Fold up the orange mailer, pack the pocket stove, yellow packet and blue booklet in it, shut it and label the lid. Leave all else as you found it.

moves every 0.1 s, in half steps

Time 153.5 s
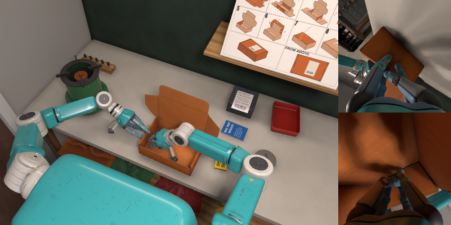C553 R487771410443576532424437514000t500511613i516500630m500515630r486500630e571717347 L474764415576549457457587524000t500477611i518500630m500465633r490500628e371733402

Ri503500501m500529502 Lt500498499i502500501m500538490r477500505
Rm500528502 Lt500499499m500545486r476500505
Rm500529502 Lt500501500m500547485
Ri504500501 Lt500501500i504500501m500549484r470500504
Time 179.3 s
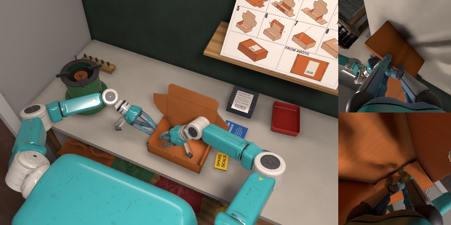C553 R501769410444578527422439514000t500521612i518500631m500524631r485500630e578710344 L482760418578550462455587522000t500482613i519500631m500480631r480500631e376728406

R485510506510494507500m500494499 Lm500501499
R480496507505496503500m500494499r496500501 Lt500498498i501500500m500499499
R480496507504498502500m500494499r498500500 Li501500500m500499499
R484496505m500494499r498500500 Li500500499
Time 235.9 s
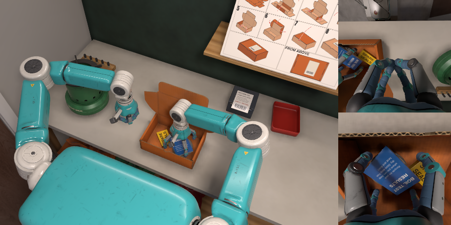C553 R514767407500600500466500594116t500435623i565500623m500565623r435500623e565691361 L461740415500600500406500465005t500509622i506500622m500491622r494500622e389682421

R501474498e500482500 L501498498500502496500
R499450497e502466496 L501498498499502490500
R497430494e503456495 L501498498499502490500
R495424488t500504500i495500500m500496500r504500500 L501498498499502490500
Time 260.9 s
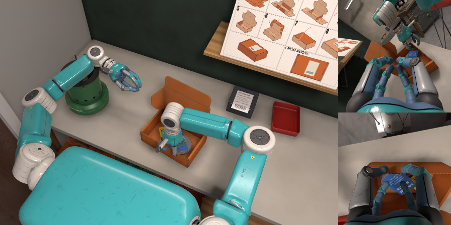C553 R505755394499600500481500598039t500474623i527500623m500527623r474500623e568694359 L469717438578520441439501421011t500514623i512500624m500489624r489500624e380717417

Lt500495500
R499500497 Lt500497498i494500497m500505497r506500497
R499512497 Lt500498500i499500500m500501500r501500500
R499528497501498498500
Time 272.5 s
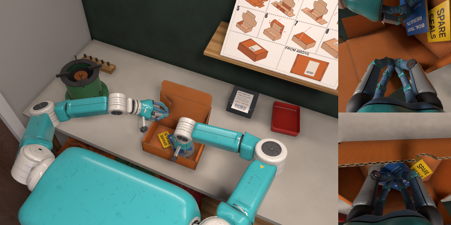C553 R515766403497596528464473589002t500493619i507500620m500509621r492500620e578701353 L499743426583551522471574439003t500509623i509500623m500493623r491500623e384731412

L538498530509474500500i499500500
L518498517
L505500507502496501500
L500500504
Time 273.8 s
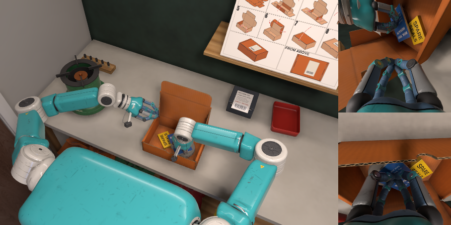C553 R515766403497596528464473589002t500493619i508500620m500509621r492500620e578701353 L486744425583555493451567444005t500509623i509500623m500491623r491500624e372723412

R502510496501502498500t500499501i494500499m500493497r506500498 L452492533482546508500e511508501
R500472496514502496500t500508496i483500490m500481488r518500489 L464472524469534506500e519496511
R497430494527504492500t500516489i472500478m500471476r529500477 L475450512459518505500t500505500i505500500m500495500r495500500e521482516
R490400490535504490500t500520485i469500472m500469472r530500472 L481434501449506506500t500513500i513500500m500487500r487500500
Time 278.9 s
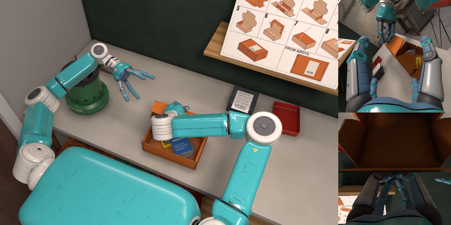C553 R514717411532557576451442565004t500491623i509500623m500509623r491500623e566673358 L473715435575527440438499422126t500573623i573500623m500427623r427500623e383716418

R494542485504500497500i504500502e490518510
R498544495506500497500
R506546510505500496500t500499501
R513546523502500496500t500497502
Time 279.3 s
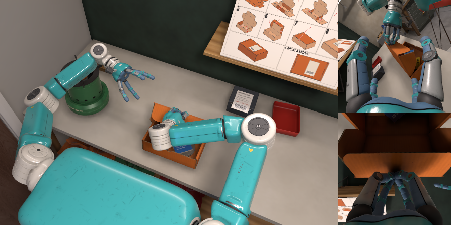C553 R513724410533553578450440562002t500493622i508500622m500509623r491500623e565677359 L473715435575527440438499422126t500573623i573500623m500427623r427500623e383716418

R513536523501500498500i507500504
Rt500497502
Rt500498501
hold
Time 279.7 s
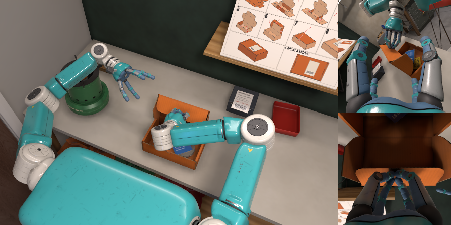C553 R514728412533552578449440562005t500491624i510500624m500509623r491500624e565679360 L473715435575527440438499422126t500573623i573500623m500427623r427500623e383716418

Ri504500502
R501496498
R493468483503500499500i503500502
R486434467505500498500i503500501
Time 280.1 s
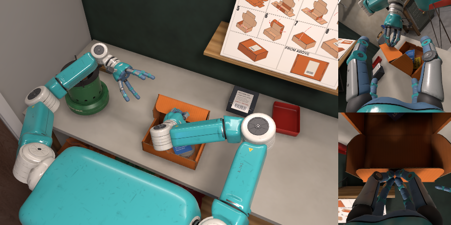C553 R514723410533552579449439561005t500490624i511500625m500509623r491500624e565678360 L473715435575527440438499422126t500573623i573500623m500427623r427500623e383716418

R492410482506500497500t500501500i502500501e496442486
R505406512506500497500t500501499i501500500
R519432549506500497500i498500499
R532468579506500497500i497500499
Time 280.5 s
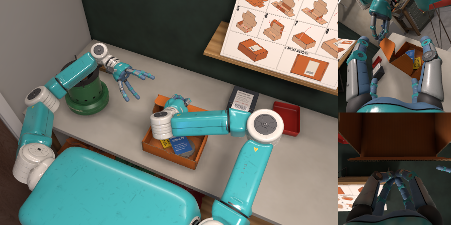C553 R516707416534547581448438558004t500491623i511500624m500509623r491500624e566668356 L473715435575527440438499422126t500573623i573500623m500427623r427500623e383716418

R538492593506500497500i497500499
R539500592505500498500i498500499e506514501
R524500556505500498500
R508498518
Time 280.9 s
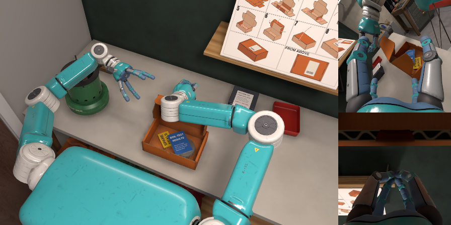C553 R523707432535543583447437556005t500491623i509500624m500509623r491500624e567670356 L473715436575527440438499422126t500573623i573500623m500427623r427500623e383716418

hold
hold
R489522487499496502500
R479546475499494502500
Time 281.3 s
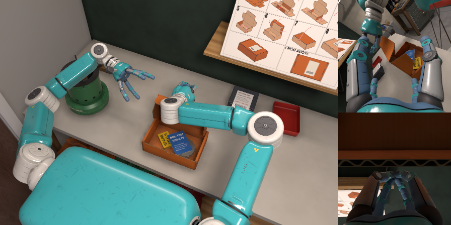C553 R521711430533544583446436555005t500491623i509500624m500509623r491500624e567672357 L473715435575527440438499422126t500573623i573500623m500427623r427500623e383716418

R482546474
R489534478
R490522476
R490516472
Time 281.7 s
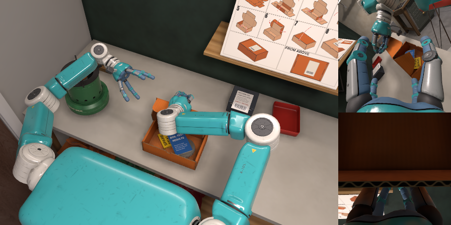C553 R518717425533544584445436555004t500491623i509500623m500509623r491500624e567676358 L473715435575527440438499422126t500573623i573500623m500427623r427500623e383716418

R489516469
R488516468
R489518466e493504505
R490516467
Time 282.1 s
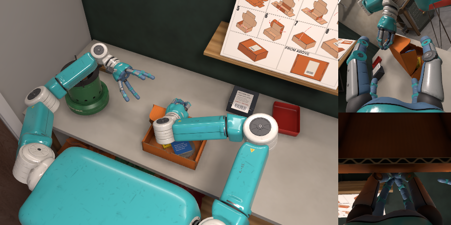C553 R515720418532544584446436555004t500491623i508500623m500509623r491500624e566677359 L473715435575527440438499422126t500573623i573500623m500427623r427500623e383716418

R495512479t500500501
hold
hold
hold
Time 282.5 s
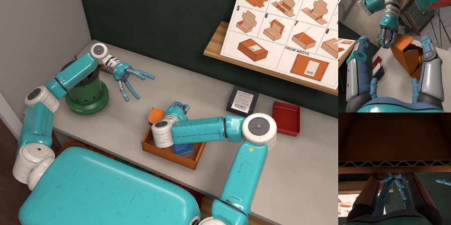C553 R515721417532544584446436555004t500491624i508500623m500509623r491500624e565677359 L473715435575527440438499422126t500573623i573500623m500427623r427500623e383716418

R498512487 L531516501499498502500
R495522477t500500499 L562534504
R493526471 L575544504497498501500
R492526473 L574542506
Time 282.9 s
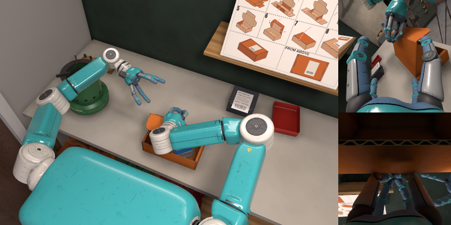C553 R513724412532544584446436555004t500492623i508500623m500509623r491500624e564679360 L486723436576527440439497421126t500573623i573500623m500427623r427500623e392719419

R491528475i501500500 L572542505497498501500e566508504
R493530476 L574542506
R493530476 L574542506499498502500
R492526477 L566538504499498502500
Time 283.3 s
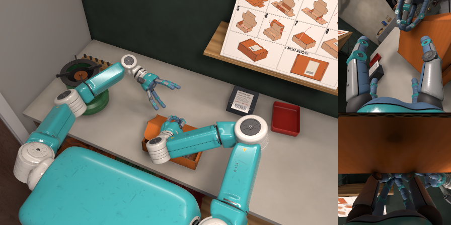C553 R511731406533544583446436555004t500491623i509500623m500509623r491500624e562684362 L502732438576527440439495421126t500573623i573500623m500427623r427500623e407720419

R495516484 L540522501
L514506499
hold
hold
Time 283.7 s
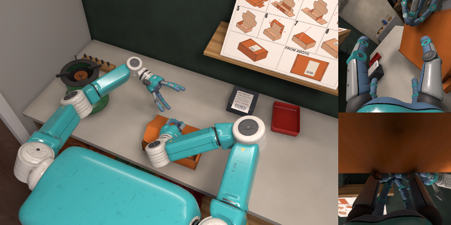C553 R511732405533544583446437555004t500491623i509500623m500509623r491500624e561685363 L505734438576527441440495420126t500573623i573500623m500427623r427500623e413721418

L536506481
L569518460
Rt500501500 L571528457
L550534466
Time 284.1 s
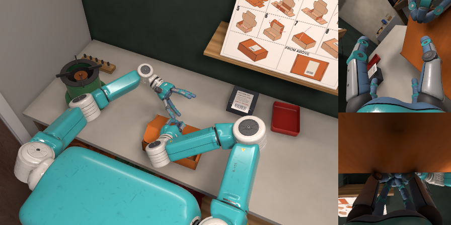C553 R511732405533544583446436555004t500491623i509500623m500509623r491500624e561685363 L518739431576527441440495420126t500573623i573500623m500427623r427500623e421723416

L523534474498500499500
R497496496499498502500 L504528480
R492486482491494504500e510482494 L497514489
R485478465482488508500 L497502494e492498502
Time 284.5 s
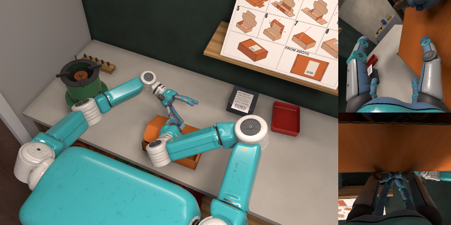C553 R509731403529549582446438556004t500491623i509500623m500509623r491500624e562684362 L519745428576526440439495421126t500573623i573500623m500427623r427500623e423727414

R478484452478486511500
R476496448475486512500i499500500
R477508451475484512500i499500500
R476514455479482514500
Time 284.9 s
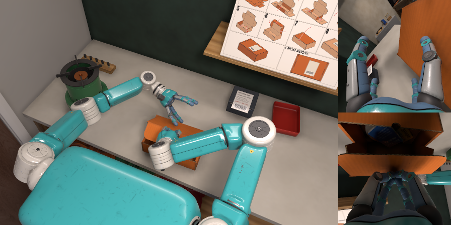C553 R504731392514565575444443560004t500491623i509500623m500509623r491500624e566682360 L519744428576526440439495421126t500573623i573500623m500427623r427500623e422726414

R477522458479482514500
R480524462480482512500
R487516477489488508500
R496504491496496503500
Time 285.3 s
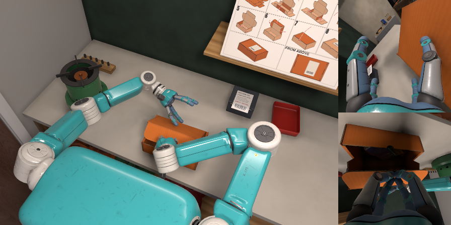C553 R500736386502573568442445560004t500492623i509500623m500509623r491500624e570686358 L519745428576526440439494421126t500573623i573500623m500427623r427500623e422726414

R498498499
hold
R498500499
R503518499502500501500 L501500494502502501500
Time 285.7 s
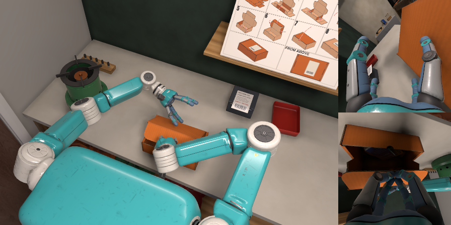C553 R500737386502574568442446561004t500492623i509500623m500509623r491500624e570687358 L519745427576526440439494421126t500573623i573500623m500427623r427500623e422726414

R505534503505502503500 L503504490
R508536514512500502500t500499500 L504502493500502500500
R510530524521496503500t500499500
R513522530521494503500
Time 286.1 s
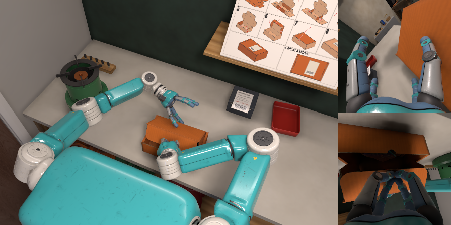C553 R502744390499566576442438553005t500491623i509500623m500509623r492500623e572694357 L520745426575526439438494422126t500573623i573500623m500427623r427500623e423726414

R515518531519492503500e527514483 L499498497503500499500
R510524519 L498498495510502499500
R503530504504498500500r498500501 L498502487515504497500
R497526496 L499502486518504496500
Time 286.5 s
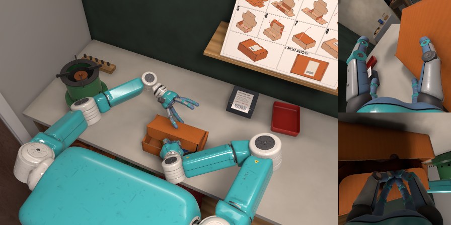C553 R504750393496560580441434547005t500491623i509500623m500509623r493500623e575698355 L519746425574530440437501423126t500571624i573500623m500427623r427500623e422726414

R497518494r497500501 L499504486519504499500
R497514494 L499504486521506500500
R496510491r496500501 L499506486521506500500
R494506490497500501500 L499508486521504500500t500503499
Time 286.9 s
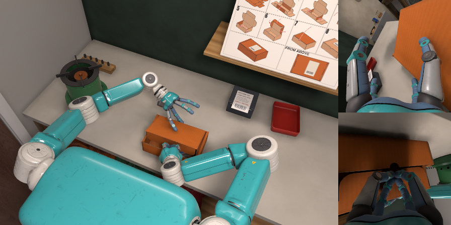C553 R503753391496560580441434547005t500491623i509500623m500509623r493500622e574702356 L519746423572538441434511426126t500571624i573500623m500427623r427500623e420725415

R494504490 L500510488521504500500t500504498
R497500494 L500508491
Rr495500502 Lt500505498
L499504497504500497500
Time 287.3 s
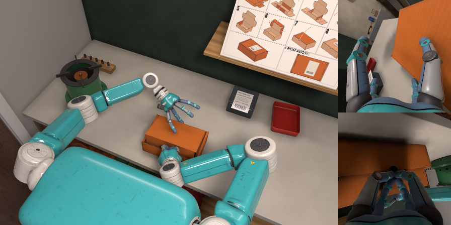C553 R502754389496561579441435548005t500491623i509500623m500509623r493500622e573703356 L519747422571542443432516428126t500571623i573500623m500427623r427500623e419725416

Lt500505498
Rr494500503 Lt500505498
L499506497507500499500t500506498
R504494502497500501500r493500503 L498508495509502500500
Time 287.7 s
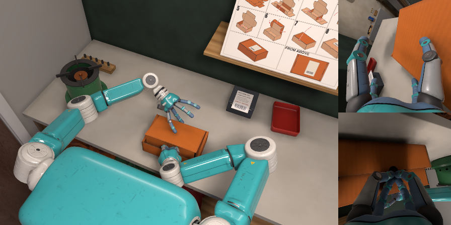C553 R502754389496561579441435548005t500491623i509500623m500509623r493500623e573703356 L519747421571543444432518429126t500571624i573500623m500427623r427500623e419725416

R510490490485502499500 L498510495512502500500t500506498
R518486476473506499500e515466494 L499510493512502500500
R522486469467508498500 L498508495512502500500t500507497
R522486464464508499500r495500502 L498506495512502500500
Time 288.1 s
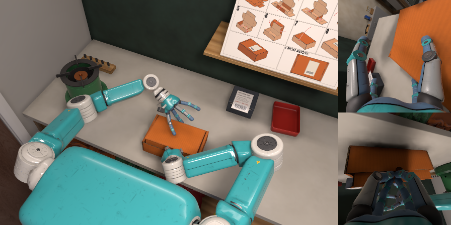C553 R506753384499576565443446562005t500491623i509500623m500509623r487500625e576698355 L519749421570547446431522431126t500575622i573500623m500427623r427500623e418725416

R521486461464508499500r502500499 L498504495513502498500
R517486464469508499500r504500498 L498506495513502498500t500502499
R510490478480506498500r505500498 L498508495513502498500
L498506495513502498500t500501500
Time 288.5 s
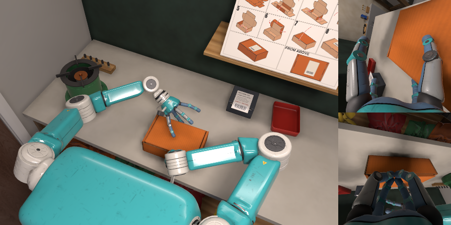C553 R509751377502587550447459574005t500491623i509500623m500509623r490500624e579693353 L519751420569551449430529434126t500576622i573500623m500427623r427500623e417725416

L499508497513500498500t500499500
L499508497511500497500
L498504499508502498500
Lt500497501
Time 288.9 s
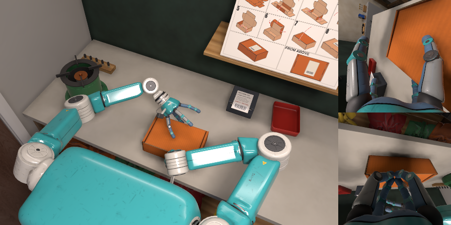C553 R509751377503587550447459574005t500491623i509500623m500509623r491500623e579693353 L519751419569553451430533436126t500576622i573500623m500427623r427500623e416725416

hold
L499506502t500497502
hold
Lt500496502
hold
R502498501
Lt500496502
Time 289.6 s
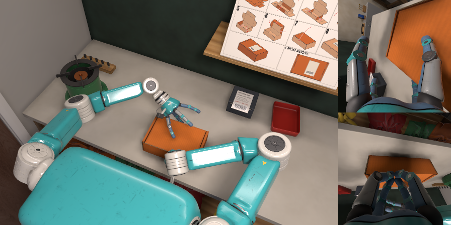C553 R509751378502587550447459574005t500491623i509500623m500509623r491500623e579693353 L519751419569553451430532436126t500574623i573500623m500427623r427500623e416725416

Lt500495502
hold
hold
R534464539509514512500t500492500i509500500m500508500r492500500 L500462509504498497500t500493500i495500500m500505500r505500500e493476510
R567432573521530525500t500489500i511500500m500511500r489500500 L497424514504494500500
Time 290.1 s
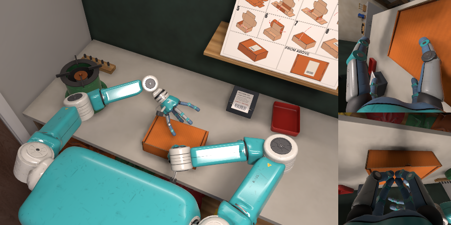C553 R514746384501584554455452575011t500487623i512500623m500512623r488500623e582691350 L519746421570554452431533436125t500569624i570500623m500430624r430500624e416723417

R577440567525536529500t500491500 L486426508500480512500i495500500m500504500r504500500
R566466545526536528500 L466460500496462525500t500497500i496500500m500504500r504500500
R559484534526536528500 L453478502494452531500t500497500i495500500m500504500r504500500
R557496529524536527500e540528447 L451486503494452533500t500497500i496500500m500504500r504500500
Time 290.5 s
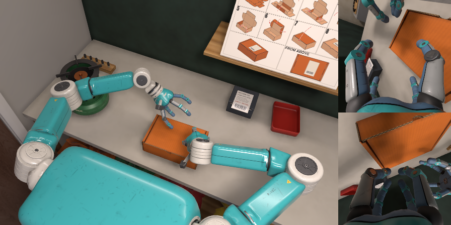C553 R529740394501573569488432572026t500480623i520500623m500520623r480500623e595693335 L511739422569566471447519418115t500564623i564500623m500436624r436500624e406711422

R561500526523536529500 L453486499494452533500t500497500i496500500m500504500r504500500
R559500530526536528500 L452486501494452533500i496500500m500504500r504500500
R563498543526536528500 L452486501493452535500t500497500i496500500m500504500r504500500
R570500556526534528500 L452488501493452535500t500497500i496500500m500504500r504500500
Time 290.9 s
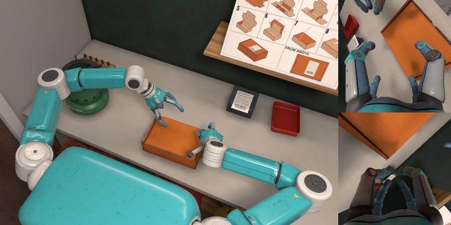C553 R544739403507560580522421557026t500480623i520500623m500520623r480500623e601700325 L501737423557582490476505403107t500561623i559500623m500440624r440500624e398697423

R571500562524534527500e509534475 L453488502493452535500t500497500i496500500m500504500r504500500
R571500562524536527500e503532486 L452488504493450535500t500497500i496500500m500504500r504500500e501444498
R570498563526536528500e497536494 L452488504494450533500t500497500i496500500m500504500r504500500
R570500563526534528500 L453486502494452533500t500497500i496500500m500504500r504500500
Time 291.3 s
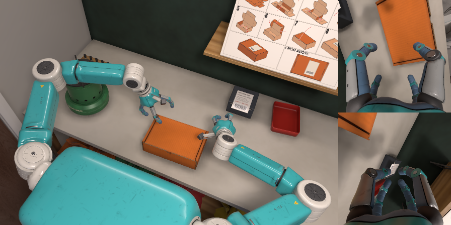C553 R560740417519547586550420532026t500480623i520500623m500520623r480500623e602708321 L490735425536593504513499401099t500557623i555500623m500445623r445500623e398686423

R570504563526536528500 L453488502493452535500t500497500i496500500m500504500r504500500
R570512561525536529500 L458488502494456533500t500497500i496500500m500504500r504500500
R561534551525536529500e474560513 L472492501496472520500t500496500i496500500m500504500r504500500
R550550541522534526500 Lt500496500i495500500m500504500r504500500
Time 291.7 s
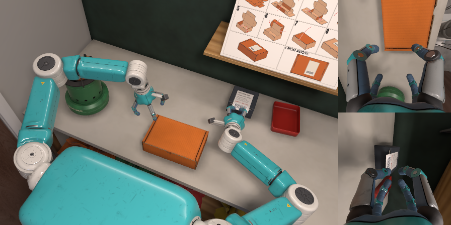C553 R575746430533536587572430502026t500480623i520500623m500520623r480500623e598719323 L482733425516598507538500408091t500553623i550500623m500449623r449500623e401679422

R526536523515522515500 Lt500496500i495500500m500504500r504500500
Lt500497500i495500500m500504500r504500500
Lt500497500i495500500m500504500r504500500
Lt500497500i495500500m500505500r505500500
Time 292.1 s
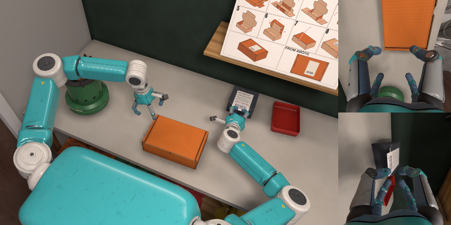C553 R577749432538534586574433494026t500480623i520500623m500520623r480500623e595725324 L482733425516598507538500408082t500549623i545500623m500453623r453500623e401679422

R499498497 Lt500497500i495500500m500505500r505500500
Lt500496500i495500500m500505500r505500500
Lt500496500i495500500m500505500r505500500
Lt500495500i495500500m500505500r505500500
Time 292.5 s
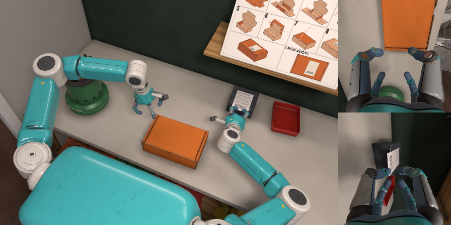C553 R577749431537534586574433494026t500480623i520500623m500520623r480500623e595725324 L482734425516598506538500408072t500545623i539500623m500459623r459500623e401679422

Lt500495500i495500500m500505500r505500500
Lt500495500i495500500m500505500r505500500
Lt500495500i495500500m500506500r506500500
Lt500495500i495500500m500506500r506500500
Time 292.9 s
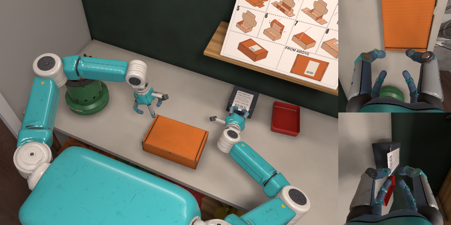C553 R577749431537534586574433494026t500480623i520500623m500520623r480500623e595725324 L482734425516598506538500408060t500539623i534500623m500465624r465500624e401679422

Lt500495500i494500500m500506500r506500500
Lt500495500i494500500m500506500r506500500
Lt500494500i494500500m500506500r506500500
Lt500494500i494500500m500506500r506500500
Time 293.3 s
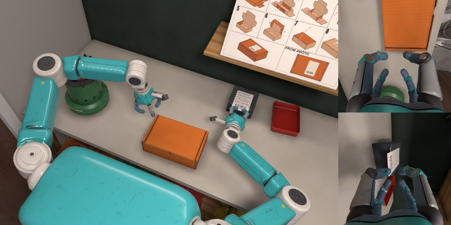C553 R577749431537534586574433494026t500480623i520500623m500520623r480500623e595725324 L482734425516598506538500408047t500532623i527500623m500472624r472500624e401679422

Lt500494500i494500500m500506500r506500500
Lt500494500i494500500m500506500r506500500
Lt500494500i494500500m500506500r506500500
Lt500494500i494500500m500506500r506500500
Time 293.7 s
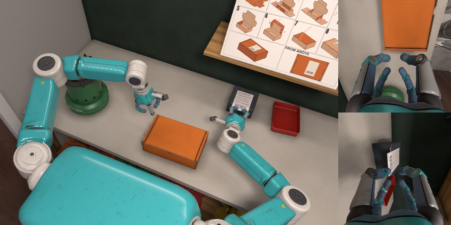C553 R577749431537534586574433494026t500480623i520500623m500520623r480500623e595725324 L482734425516598506538500408033t500525623i520500624m500478624r478500624e401679422

Lt500494500i494500500m500506500r506500500
Lt500494500i494500500m500506500r506500500
Lt500494500i494500500m500506500r506500500
Lt500494499i494500499m500506499r506500499
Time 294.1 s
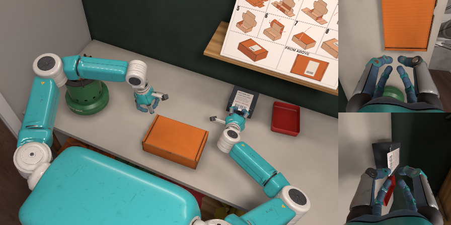C553 R577749431537534586574433494026t500480623i520500623m500520623r480500623e595725324 L482734425516598506538500408019t500517623i514500624m500485624r485500624e401679422

Lt500494499i494500499m500507499r507500499
Lt500495500
Lt500496500
Lt500496500m500502500r502500500
R500498500 Lt500497498i494500497m500506497r506500497
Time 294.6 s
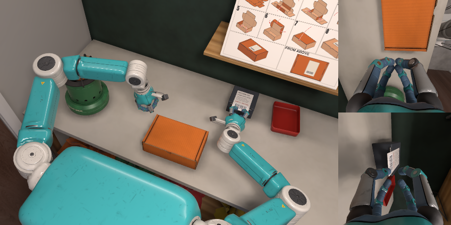C553 R577749431537534586574433494026t500480623i520500623m500520623r480500623e595725324 L482734425516598506538500408007t500511623i509500623m500491623r491500623e401679422

R505516512 Lt500499500i499500500m500501500r501500500
R511540531 Lt500496498i493500496m500507496r507500496
R515544540 Lt500491496i487500493m500513493r513500493
R515530540 Lt500501500i501500500m500501500r499500500
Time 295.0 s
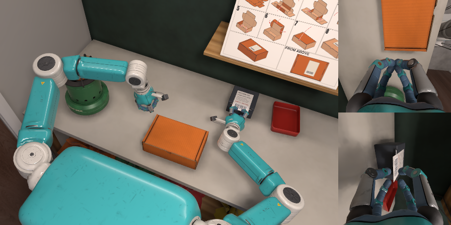C553 R580756437538534586574433494026t500480623i520500623m500520623r480500623e592729327 L482734425516598506538500408002t500508622i506500622m500493622r493500622e401679422

R515512535e487498525 Lt500499500i497500499m500503499r503500499
R515500531
R509496521 Lm500505498
R502496508 Lt500500501i501500501m500499501r499500501
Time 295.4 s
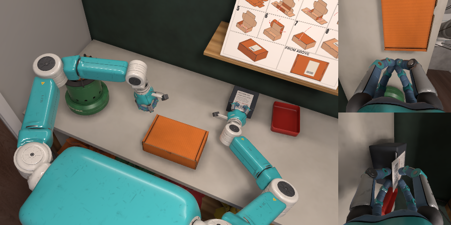C553 R583758444537534586574433494026t500480623i520500623m500520623r480500623e589728332 L482734425516598506538500408003t500509623i507500622m500492623r493500622e401679422

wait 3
Lm500501499
hold
R500496496
hold
